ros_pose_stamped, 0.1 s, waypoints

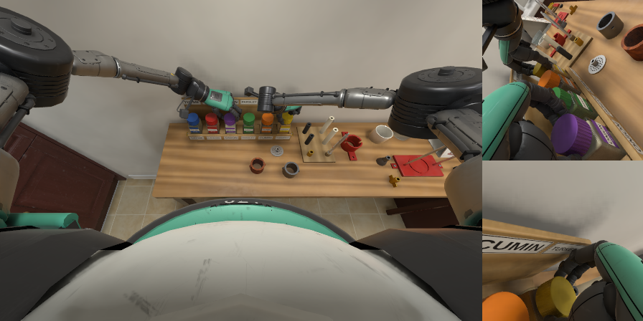R 524 -190 917, 1 -28 -96, 71 -68 20, 41, tips 15 17 124, 24 73 125, 6 74 126, -10 43 56, -22 42 51. L 521 46 918, 17 -24 -96, 18 96 -21, 40, tips 15 -18 124, 24 -75 125, 6 -72 125, -10 -42 56, -22 -41 52. Base. Head 0 63. Camera 68 0 1433, 44 0 -90, 0 -100 0
right_pose: {position: {x: 0.5243, y: -0.1896, z: 0.9174}, orientation: {x: 0.914, y: 0.381, z: -0.049, w: 0.131}}
right_gripper: {position: 0.0414}
right_thumb: {thumb_x: 0.0150, thumb_y: 0.0172, thumb_z: 0.1243}
right_index: {index_x: 0.0239, index_y: 0.0731, index_z: 0.1252}
right_middle: {middle_x: 0.0062, middle_y: 0.0741, middle_z: 0.1256}
right_ring: {ring_x: -0.0104, ring_y: 0.0433, ring_z: 0.0555}
right_little: {little_x: -0.0221, little_y: 0.0417, little_z: 0.0506}
left_pose: {position: {x: 0.5205, y: 0.0456, z: 0.9180}, orientation: {x: 0.082, y: 0.986, z: -0.113, w: 0.096}}
left_gripper: {position: 0.0403}
left_thumb: {thumb_x: 0.0148, thumb_y: -0.0183, thumb_z: 0.1243}
left_index: {index_x: 0.0239, index_y: -0.0748, index_z: 0.1251}
left_middle: {middle_x: 0.0063, middle_y: -0.0725, middle_z: 0.1253}
left_ring: {ring_x: -0.0103, ring_y: -0.0424, ring_z: 0.0561}
left_little: {little_x: -0.0218, little_y: -0.0413, little_z: 0.0516}
base: {forward: 0.0000, left: 0.0000, turn_left: 0.000}
head: {pan: -0.002, tilt: 1.100}

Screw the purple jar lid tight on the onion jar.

right_pose: {position: {x: 0.5247, y: -0.1899, z: 0.9176}, orientation: {x: 0.913, y: 0.383, z: -0.048, w: 0.133}}
right_gripper: {position: 0.0451}
right_thumb: {thumb_x: 0.0152, thumb_y: 0.0150, thumb_z: 0.1245}
right_index: {index_x: 0.0240, index_y: 0.0754, index_z: 0.1253}
right_middle: {middle_x: 0.0062, middle_y: 0.0764, middle_z: 0.1258}
right_ring: {ring_x: -0.0107, ring_y: 0.0436, ring_z: 0.0554}
right_little: {little_x: -0.0215, little_y: 0.0413, little_z: 0.0509}
left_pose: {position: {x: 0.5209, y: 0.0454, z: 0.9183}, orientation: {x: 0.080, y: 0.986, z: -0.113, w: 0.095}}
left_gripper: {position: 0.0433}
left_thumb: {thumb_x: 0.0146, thumb_y: -0.0163, thumb_z: 0.1245}
left_index: {index_x: 0.0240, index_y: -0.0767, index_z: 0.1252}
left_middle: {middle_x: 0.0062, middle_y: -0.0745, middle_z: 0.1255}
left_ring: {ring_x: -0.0104, ring_y: -0.0431, ring_z: 0.0560}
left_little: {little_x: -0.0210, little_y: -0.0405, little_z: 0.0525}
base: {forward: -0.0001, left: 0.0006, turn_left: 0.000}
head: {pan: -0.004, tilt: 1.088}
